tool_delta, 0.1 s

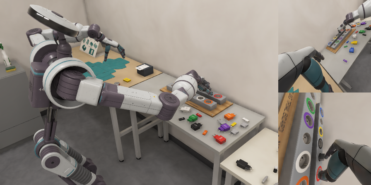R 432 913 1543, 71 70 -9, 13 -1 99, 33, tips 21 22 154, 21 95 155, 9 55 92. L -255 682 1766, 0 100 0, -96 0 -27, 119, tips 22 14 152, 30 -130 154, 6 -130 154. Base. Camera 1008, -5 50 87, 100 9 0

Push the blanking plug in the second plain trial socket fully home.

R509499510501501499499t500500500i501500500m500500500 L500498500500500500500 B500500500
